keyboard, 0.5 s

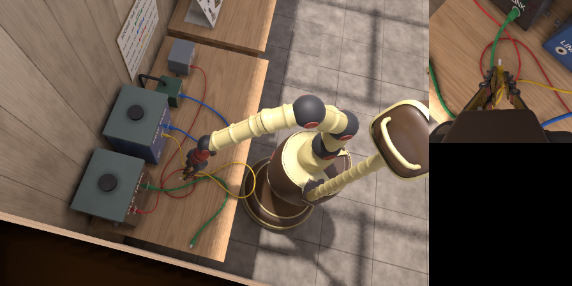R -58 1352 361, -31 93 -20, -51 1 86, 13. Base. Camera 1454, 5 93 36, 100 -5 0

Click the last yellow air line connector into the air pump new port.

> d22 r6 w135 k3 e8 j5 x13
